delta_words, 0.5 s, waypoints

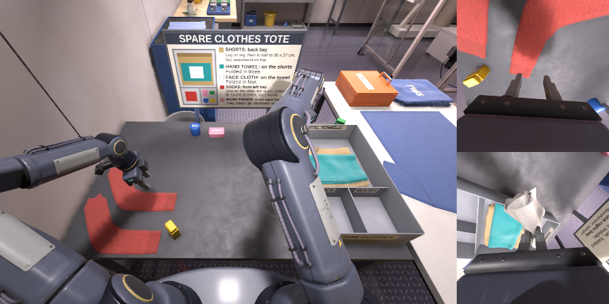R 251 513 577, 13 96 26, -50 -16 85, 9. L -311 653 424, 16 98 9, -26 -4 96, 45. Base. Head 0 49. Camera 784, 0 75 66, 100 0 0

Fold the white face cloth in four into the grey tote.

R right 75 down 3 away 9 tipaway 2 cw 13 tipleft 2 close 3 L right 0 B500500500 E500499
